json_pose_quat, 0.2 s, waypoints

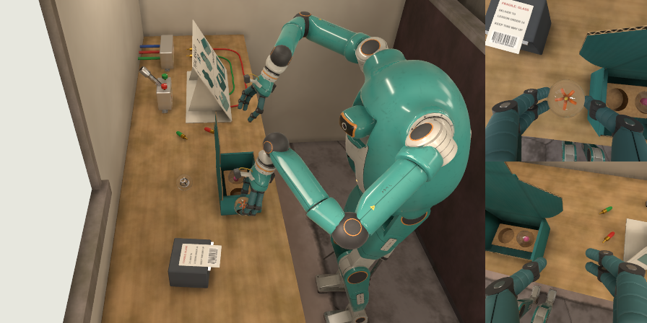R 468 -205 194, 48 12 -87, 25 -97 1, 58, tips 0 -38 145, 12 37 147, -12 37 147. L 515 180 128, 34 2 -94, 7 -100 0, 47, tips 0 33 145, 12 -31 146, -12 -31 146. Base. Camera 642 1109 1129, -9 -74 -66, -99 10 2
{"right": {"position": [0.468, -0.205, 0.194], "rotation": [0.028, -0.959, -0.124, -0.252], "gripper": 0.058, "thumb": [0.000, -0.038, 0.145], "index": [0.012, 0.037, 0.147], "middle": [-0.012, 0.037, 0.147]}, "left": {"position": [0.515, 0.180, 0.128], "rotation": [0.006, -0.985, -0.033, -0.171], "gripper": 0.047, "thumb": [0.000, 0.033, 0.145], "index": [0.012, -0.031, 0.146], "middle": [-0.012, -0.031, 0.146]}, "base": [0.000, 0.000, 0.000]}

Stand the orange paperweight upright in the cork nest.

{"left": {"position": [0.512, 0.136, 0.153], "rotation": [0.014, -0.982, -0.076, -0.170], "gripper": 0.032, "thumb": [0.000, 0.010, 0.138], "index": [0.012, -0.013, 0.141], "middle": [-0.012, -0.013, 0.142]}}
